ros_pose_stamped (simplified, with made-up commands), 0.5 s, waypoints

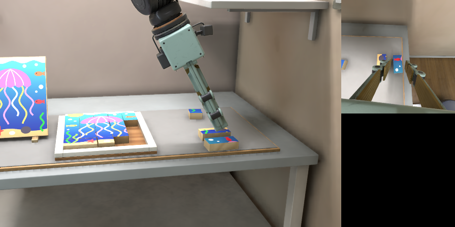R 649 -569 835, -7 -46 -88, -99 13 1, 52. Base. Camera -298 -250 1164, 93 -20 -31, -20 -98 2
pose: {position: {x: 0.6490, y: -0.5694, z: 0.8354}, orientation: {x: 0.641, y: -0.728, z: 0.157, w: 0.184}}
gripper: {position: 0.0515}
base: {forward: 0.0000, left: 0.0000, turn_left: 0.000}

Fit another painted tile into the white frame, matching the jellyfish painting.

pose: {position: {x: 0.6451, y: -0.5874, z: 0.8121}, orientation: {x: 0.706, y: -0.666, z: 0.177, w: 0.164}}
base: {forward: -0.0001, left: 0.0000, turn_left: 0.000}
